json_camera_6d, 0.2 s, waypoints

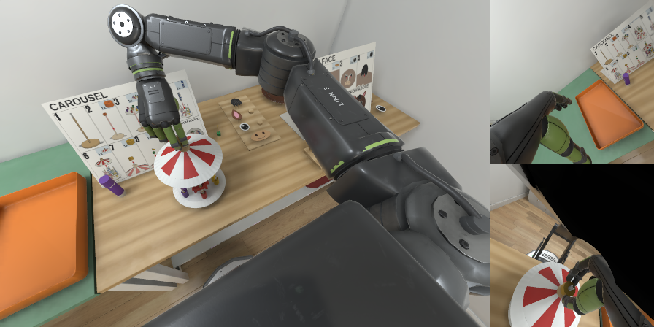R -162 -63 445, 2 58 81, 32 77 -56, 24, tips 14 26 125, 24 65 125, 6 65 126, -10 40 66, -21 39 59. L -570 133 131, 0 59 81, 48 71 -52, 96, tips 15 12 123, 21 -106 124, 4 -106 125, -13 -107 122, -28 -104 102. Base. Head -29 54. Camera 582, 0 -58 -81
{"right": {"position": [-0.162, -0.063, 0.445], "rotation": [0.949, -0.264, 0.172, 0.315, 0.767, -0.558], "gripper": 0.024, "thumb": [0.014, 0.026, 0.125], "index": [0.024, 0.065, 0.125], "middle": [0.006, 0.065, 0.126], "ring": [-0.010, 0.040, 0.066], "little": [-0.021, 0.039, 0.059]}, "left": {"position": [-0.570, 0.133, 0.131], "rotation": [0.877, -0.391, 0.280, 0.481, 0.709, -0.516], "gripper": 0.096, "thumb": [0.015, 0.012, 0.123], "index": [0.021, -0.106, 0.124], "middle": [0.004, -0.106, 0.125], "ring": [-0.013, -0.107, 0.122], "little": [-0.028, -0.104, 0.102]}, "base": [0.000, 0.000, 0.000], "head": [-0.498, 0.949]}

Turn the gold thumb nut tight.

{"right": {"position": [-0.161, -0.062, 0.446], "rotation": [0.949, -0.264, 0.172, 0.315, 0.768, -0.558], "gripper": 0.013, "thumb": [0.015, 0.032, 0.123], "index": [0.023, 0.068, 0.125], "middle": [0.006, 0.067, 0.124], "ring": [-0.010, 0.040, 0.064], "little": [-0.021, 0.039, 0.057]}, "left": {"position": [-0.570, 0.133, 0.131], "rotation": [0.877, -0.391, 0.280, 0.481, 0.709, -0.516], "gripper": 0.096, "thumb": [0.015, 0.012, 0.123], "index": [0.021, -0.106, 0.124], "middle": [0.004, -0.106, 0.125], "ring": [-0.013, -0.107, 0.122], "little": [-0.028, -0.104, 0.102]}, "base": [0.000, 0.000, 0.000], "head": [-0.497, 0.949]}
